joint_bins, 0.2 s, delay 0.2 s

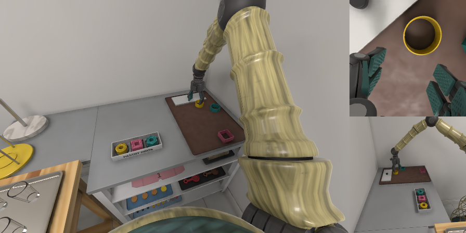R joints 129 17 -13 80 -1 -48 39, 823 -511 918, -2 1 -100, -86 -50 1, 76. Torso joints 622. Base. Head -24 41. Camera 128 -35 1479, 69 -31 -66, -41 -91 0

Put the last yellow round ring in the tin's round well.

125 130 127 122 129 126 129 172 128 128 128 128 128 128
